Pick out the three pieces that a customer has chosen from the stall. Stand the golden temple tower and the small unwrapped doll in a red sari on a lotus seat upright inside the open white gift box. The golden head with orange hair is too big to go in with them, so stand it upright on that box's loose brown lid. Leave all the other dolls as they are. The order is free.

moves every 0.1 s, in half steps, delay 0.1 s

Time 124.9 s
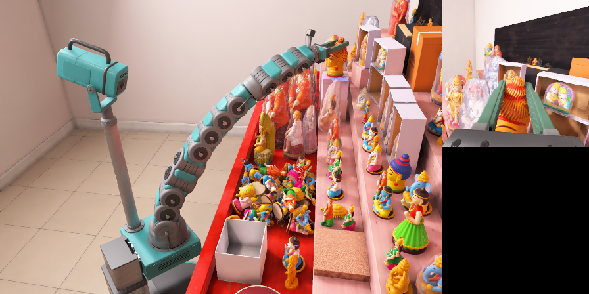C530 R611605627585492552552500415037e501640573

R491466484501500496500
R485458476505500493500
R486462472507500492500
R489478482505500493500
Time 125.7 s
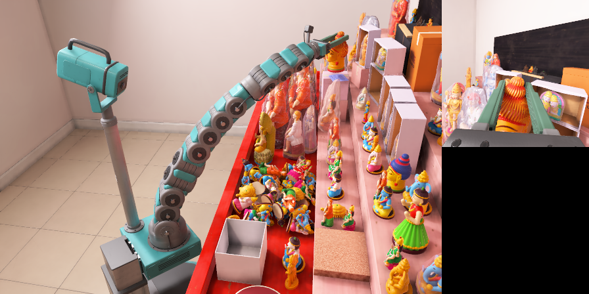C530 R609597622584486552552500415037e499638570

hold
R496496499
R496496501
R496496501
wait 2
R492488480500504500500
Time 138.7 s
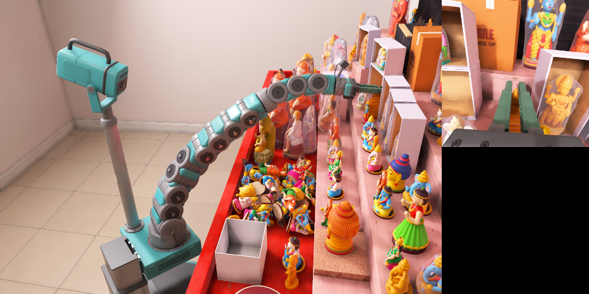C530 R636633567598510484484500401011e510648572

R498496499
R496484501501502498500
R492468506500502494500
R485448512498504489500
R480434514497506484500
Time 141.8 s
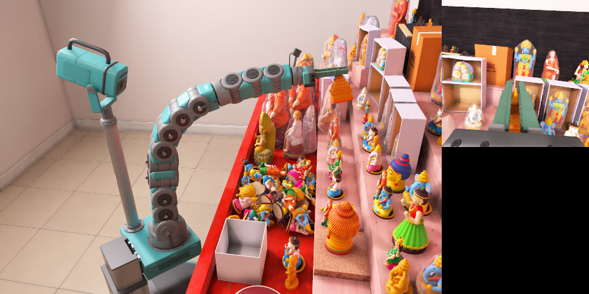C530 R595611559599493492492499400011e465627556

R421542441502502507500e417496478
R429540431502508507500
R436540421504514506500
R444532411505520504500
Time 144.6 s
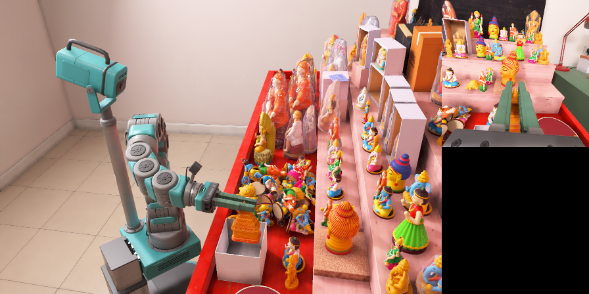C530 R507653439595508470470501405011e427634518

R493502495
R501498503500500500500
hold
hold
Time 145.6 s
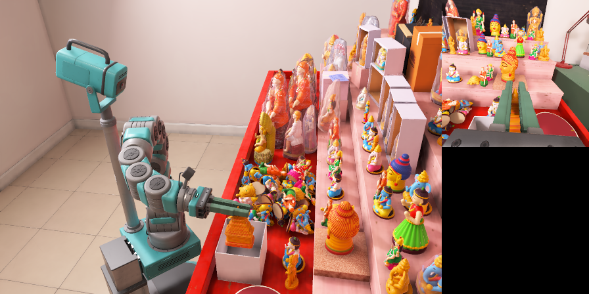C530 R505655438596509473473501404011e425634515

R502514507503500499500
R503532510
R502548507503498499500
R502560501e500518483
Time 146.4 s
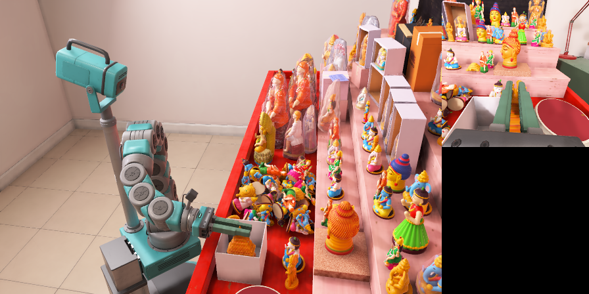C530 R505674439596509474473503404011e424639511

R502544501
R502528501
R501520503
R501518503500500500523
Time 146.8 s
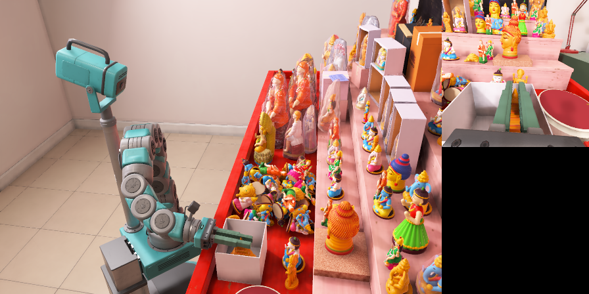C530 R505682439596510474473504404011e423643507

R501512503
hold
hold
hold
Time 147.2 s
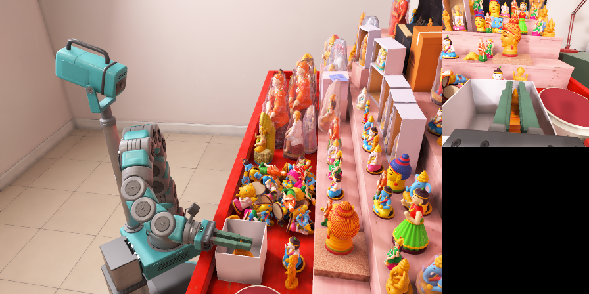C530 R505684439596509474473504404018e422644506

hold
hold
hold
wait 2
R497480501e506492508
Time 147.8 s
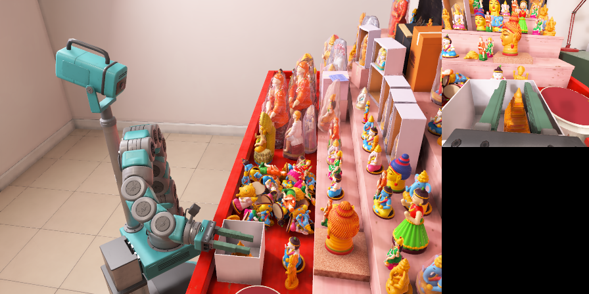C530 R505684439596510474473504404033e423644506

R494458504e507484522
R497440522496498505500
R503432541494496513500
R521440569489494519500
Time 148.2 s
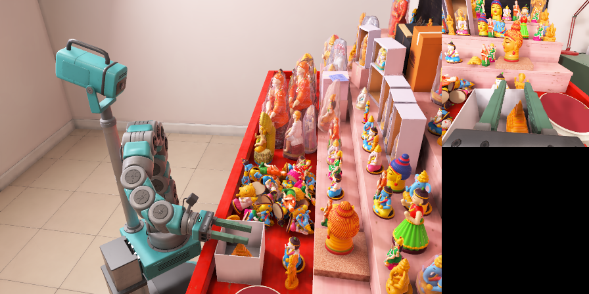C530 R504675442596512474474502403034e424640511

R539460590485492526500e555466599
R546472599483490530500e567474606
R546474600485490531500e566482603
R546474599485490531500e564488603
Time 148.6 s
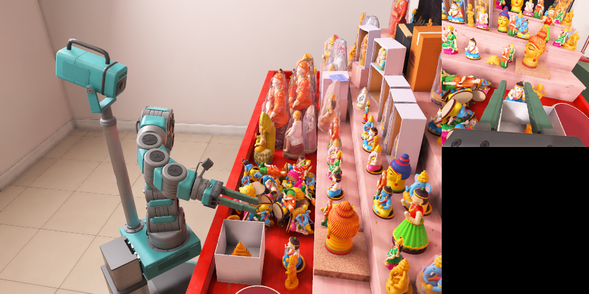C530 R512667461593529478481487403034e435633532

R547474597483492530500e564494596
R548480595483492530500e561504599
R548482595483494530500e560508590
R548482595483494530500e558514588
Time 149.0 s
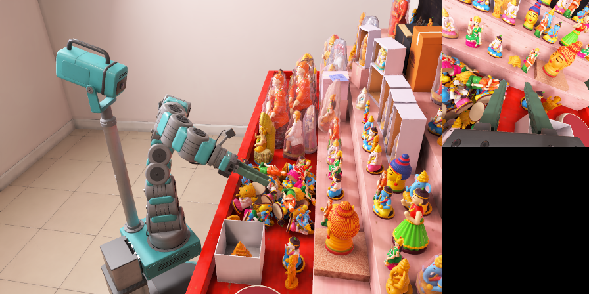C530 R522662482585547478491471405034e449632554

R548486595483494530500e557518581
R550488594483494530500e552520575
R551490592483496530500e550520570
R553496592483496530500e548520563
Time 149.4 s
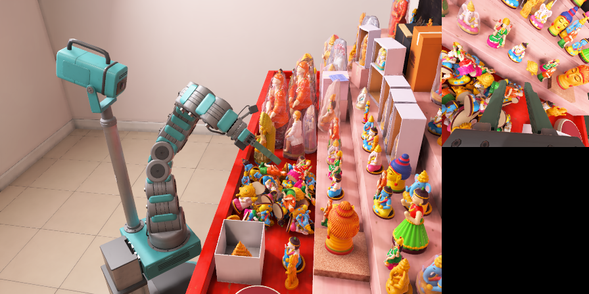C530 R534658505571564471504456410034e464637577

R551504590483498530500e539518558
R553512586481498530500e533516552
R553522584481498531500e536518544
R555534580481500531500e535518533
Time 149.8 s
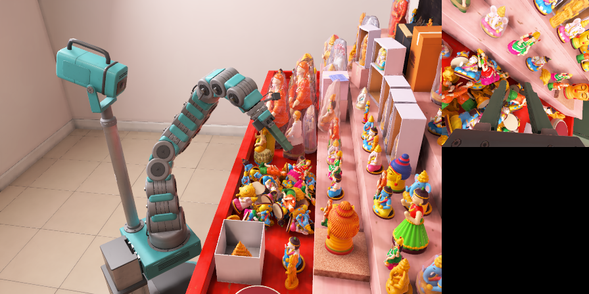C530 R546662525554575461516446418034e473642589

R555544574481502530500
R552550564484502528500
R547556554486502527500
R534548537489500519500
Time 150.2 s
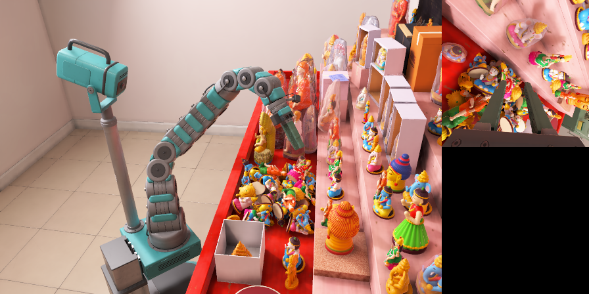C530 R557673539534578449527439425034e483647593

R522532522494500511500
R511514510
R504502501502498501500
R499498497
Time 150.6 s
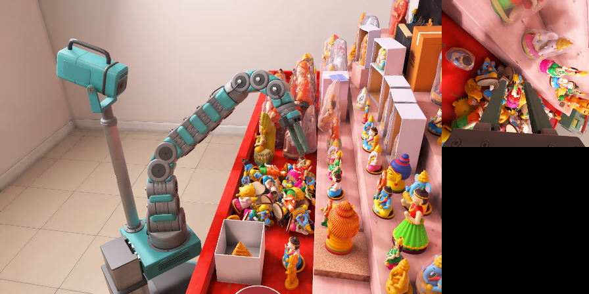C530 R560678543530578446529438427034e486649594

hold
R499500496502500501496
R503502492506498502500
R505508487509494503500
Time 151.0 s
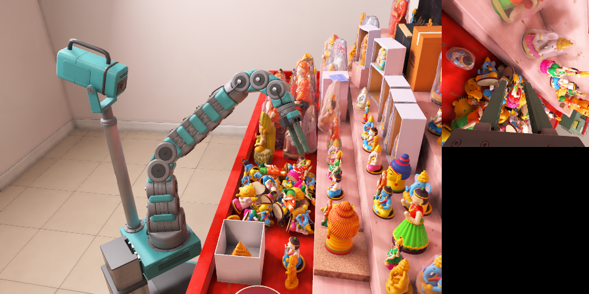C530 R560678543530579447530439427034e486649593

R506512483513492505500
R508516482514490507500
R509520480512492508500
R509524480510494508500e511494449
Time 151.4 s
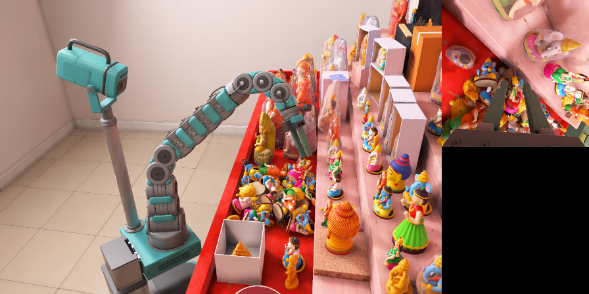C530 R562681539529585456538448423030e487645582

R510524484506498506500
R508522488504500506500
R503514492
hold
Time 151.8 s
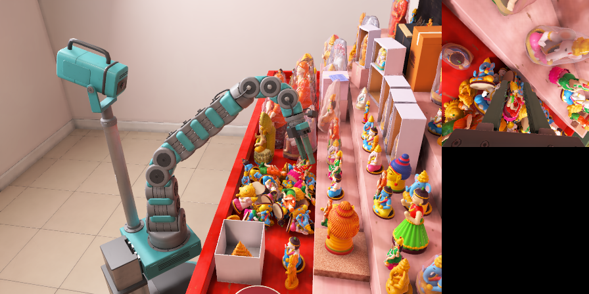C530 R564687536525588460541453422030e489644572

R499498502
R501498498500500500494
hold
hold
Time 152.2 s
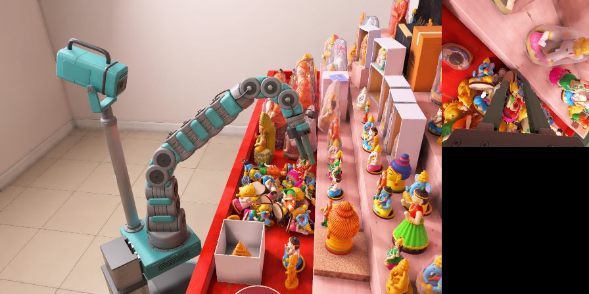C530 R564687536525588460541453422030e490644571

R498498499
hold
R498498499500500500494
hold
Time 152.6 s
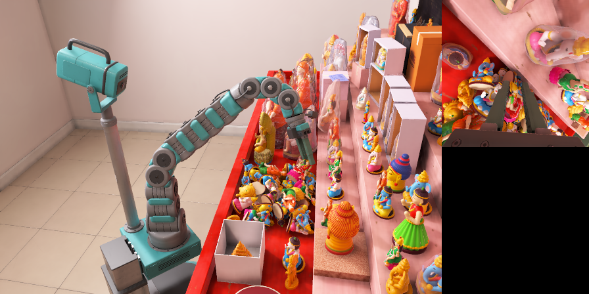C530 R564687536526588460541453422019e490644571

R498500499500500500494
hold
hold
R498496499
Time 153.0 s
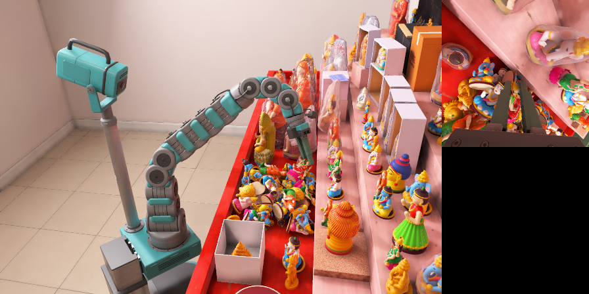C530 R564687536525588460541453422016e490644571

R495482496503500497495
R489466494505500493504
R479452488508500490500
R467446484509502486504
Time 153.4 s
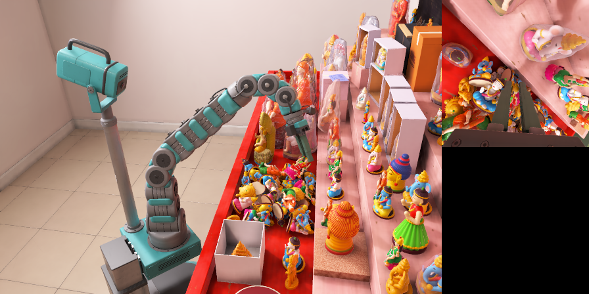C530 R562682536529588463540453421013e488642570

R455442478512502485500e455470514
R451440477512502485500
R457452477511504487500
R472466484507502492500
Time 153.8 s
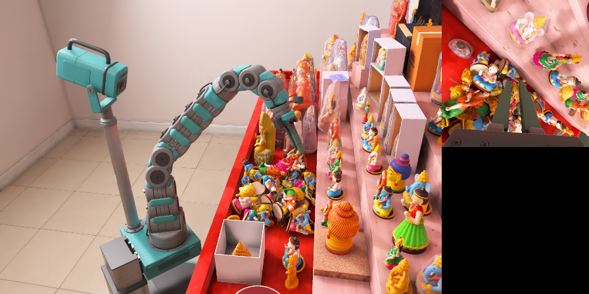C530 R553669530540587471533457416013e477635573

R484482492503502497500
R493494495
hold
hold
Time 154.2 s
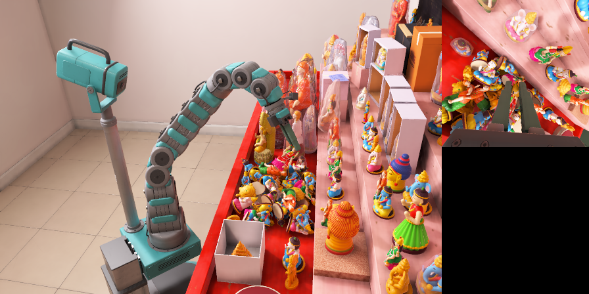C530 R551667530541587472531458415013e475634573

hold
hold
R497498497
R495498496
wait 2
R493486485501496496500
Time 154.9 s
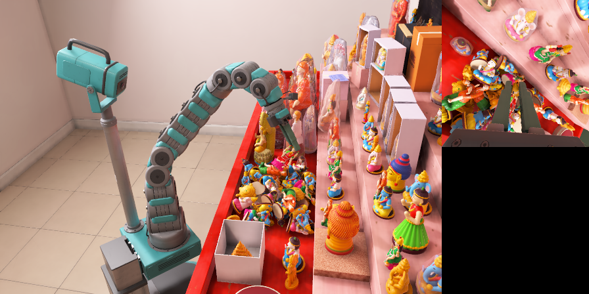C530 R550667529541587472531458415013e475634573

R484472467503494492500
R471460443506492487500
R462456426508492484500
R457466411510496478500
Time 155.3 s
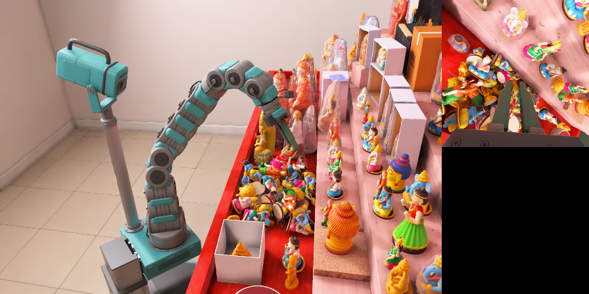C530 R546660521548585478533459415013e468629565

R454476406509500475500e457486464
R451486403509502474500e458490462
R449490402509504474500
R450494400509506474500
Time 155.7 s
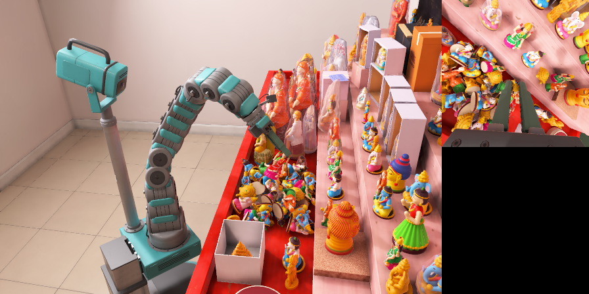C530 R537656503562577484527460413013e461626558

R449494402509506474500
R449492402507506473500
R449492402507506473500e442498429
R447498401509506474500e445504422
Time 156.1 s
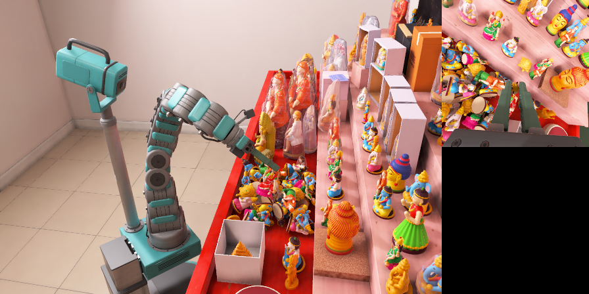C530 R527655482576564487517462409013e448624544

R446504405510504478500
R447514414510504482500
R448522425509504486500
R458526443507502492500
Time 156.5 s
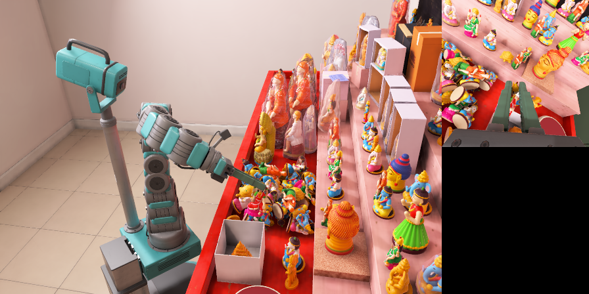C530 R513656459586550490507468405013e432626522

R472520465505500498500
R488510485
R497502497
hold
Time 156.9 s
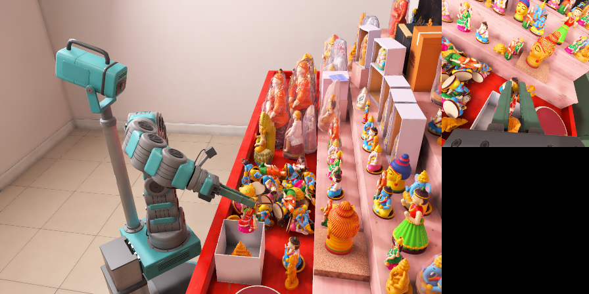C530 R508660452587548491506471404013e429627517

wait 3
R503500503
R504500506
hold
hold
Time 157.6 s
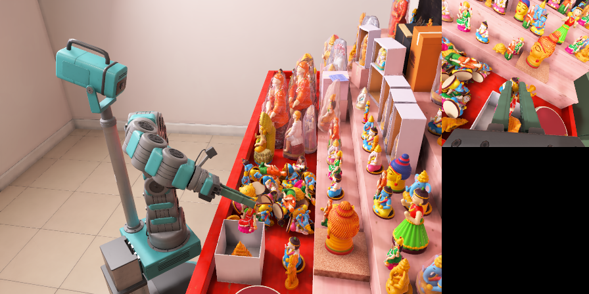C530 R508660453587548491506471404013e429627517

hold
R496514505505498498500
R493532508510498497500e493510491
R491546507510496497500e493514489
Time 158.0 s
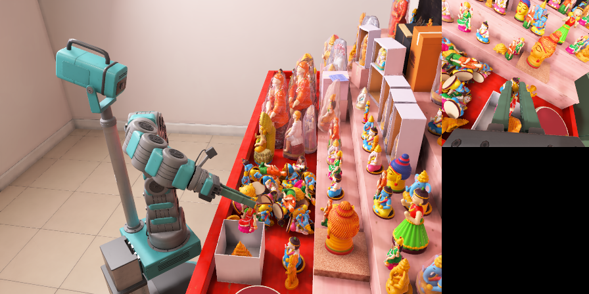C530 R508663453588547493507474404013e428628516

R491554507507496498500e492516487
R496562505e492516487
R499566502e496518488
R502562501e499516489
